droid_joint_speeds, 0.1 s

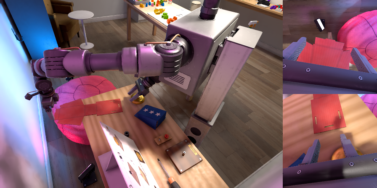R joints 44 1 -100 113 -18 -77 -99, 307 165 68, 44 55 -71, 78 -62 0, 50. L joints 86 42 -125 57 -55 13 -17, 588 519 47, 4 5 -100, 78 -62 0, 110. Torso joints 774. Base. Camera -149 725 789, 40 -60 -69, -80 -60 6

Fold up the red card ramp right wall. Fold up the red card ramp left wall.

[0.03, -0.04, -0.06, -0.02, 0.04, -0.01, 0.02, 0.55, -0.29, -0.21, -0.05, -0.46, 0.10, 0.25, -0.11, 0.00, 0.000, 0.000, 0.000, 0.00]
